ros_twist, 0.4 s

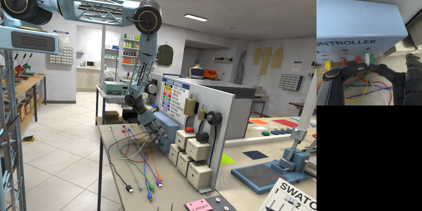R 711 -41 118, 56 -23 -79, -19 -97 14, 0, tips 0 -16 159, 30 106 171, 0 7 158, -30 106 171. Base. Camera 230 -982 565, 43 87 -24, 90 -41 11

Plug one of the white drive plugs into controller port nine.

twist: {linear: {x: 0.023, y: -0.001, z: 0.005}, angular: {x: 0.00, y: 0.00, z: 0.00}}
gripper: {position: 0.000}
thumb: {thumb_x: 0.000, thumb_y: 0.000, thumb_z: 0.000}
index: {index_x: 0.000, index_y: -0.016, index_z: 0.008}
middle: {middle_x: 0.000, middle_y: 0.000, middle_z: 0.000}
ring: {ring_x: 0.000, ring_y: -0.003, ring_z: 0.002}
cmd_vel: {linear: {x: 0.000, y: 0.000}, angular: {z: 0.000}}
